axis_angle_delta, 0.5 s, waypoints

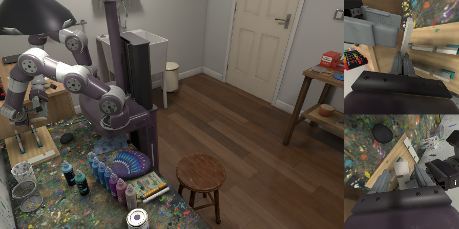R 334 -197 143, 22 67 -71, 36 62 70, 66. L 402 -193 127, -13 -70 -70, 22 67 -71, 8. Base. Camera 323 1054 829, -46 -69 -56, -83 55 0

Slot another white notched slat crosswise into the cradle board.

right position: -2.9 -2.9 4.1; rotation: -0.89 -0.05 0.46 16.7; gripper: 5.7
left position: 0.2 -0.1 0.0; rotation: 0.88 -0.27 0.38 3.1; gripper: 0.0
